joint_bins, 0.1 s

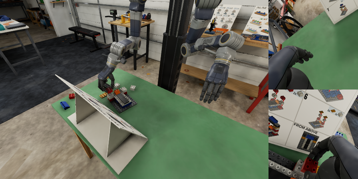R joints 4 10 -25 90 -12 -64 42, 509 -94 85, 4 15 -99, 97 -25 0, 26, tips 15 25 124, 23 65 125, 6 66 125, -10 43 56, -22 42 51. L joints 24 -14 31 125 33 -86 -41, 289 371 164, 0 0 -100, -99 -11 0, 96, tips 15 12 123, 21 -106 124, 4 -106 125, -13 -107 122, -28 -104 102. Torso joints 661. Base. Camera 855 416 563, -58 -51 -63, -65 76 -2

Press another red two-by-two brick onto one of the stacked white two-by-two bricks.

128 128 128 127 128 128 128 29 128 128 128 128 128 128 128 128 128 128 128 128 128 128 128 128 128 128 128 128 128 128 255 128 128 128 128 128 128 128 128 128 128 128 128 128 128 128 128 128 128 128
